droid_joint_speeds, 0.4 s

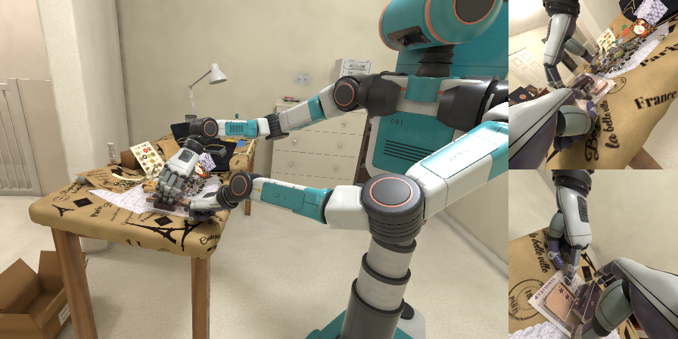R joints 0 62 7 100 76 -54 -46, 494 -456 828, 25 -20 -95, 74 67 5, 89, tips 14 -4 123, 21 103 119, 4 97 123, -12 97 120, -28 94 102. L joints 62 -14 -89 62 38 -35 28, 464 -355 764, 10 -23 -97, -46 86 -24, 0, tips 33 -78 94, 30 -116 113, 5 -29 74, -8 -26 68, -19 -28 65. Torso joints 356. Camera 793 255 1190, -61 -72 -34, -78 63 7

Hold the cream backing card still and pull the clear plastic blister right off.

[0.04, 0.04, 0.00, 0.03, 0.01, -0.05, 0.05, 0.21, 0.000, 0.000, 0.000, 0.000, 0.000, 0.000, 0.000, 0.000, 0.000, -0.002, -0.003, 0.000, 0.000, 0.000, 0.000, -0.01, 0.00, 0.02, 0.00, -0.04, 0.07, 0.01, 1.00, 0.000, 0.000, 0.000, -0.001, 0.004, -0.001, 0.000, 0.000, 0.000, 0.000, 0.000, 0.000, 0.000, 0.000, 0.000, 0.000]
